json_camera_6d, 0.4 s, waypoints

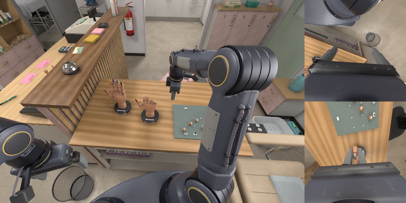R 115 -33 716, 0 65 76, -17 75 -64, 16. L -274 212 406, 0 65 76, -96 21 -18, 110. Camera 738, 0 -65 -76
{"right": {"position": [0.115, -0.033, 0.716], "rotation": [0.986, 0.126, -0.107, -0.165, 0.751, -0.639], "gripper": 0.016}, "left": {"position": [-0.274, 0.212, 0.406], "rotation": [0.274, 0.728, -0.628, -0.962, 0.207, -0.180], "gripper": 0.110}}

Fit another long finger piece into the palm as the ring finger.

{"right": {"position": [0.013, -0.052, 0.705], "rotation": [0.986, 0.127, -0.104, -0.164, 0.751, -0.639], "gripper": 0.000}, "left": {"position": [-0.274, 0.212, 0.406], "rotation": [0.274, 0.728, -0.628, -0.962, 0.208, -0.179], "gripper": 0.110}}
